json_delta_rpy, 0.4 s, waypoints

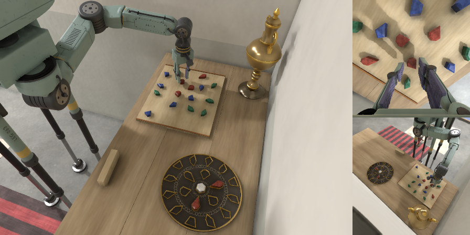R 505 482 49, 0 0 -100, -66 -75 0, 35. Base. Camera 862 -341 794, -28 59 -76, 90 43 0

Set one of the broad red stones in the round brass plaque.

{"arm": {"position": {"x": -0.2, "y": 0.0, "z": -14.8}, "rotation": {"roll": 0.1, "pitch": 0.0, "yaw": -0.1}}}
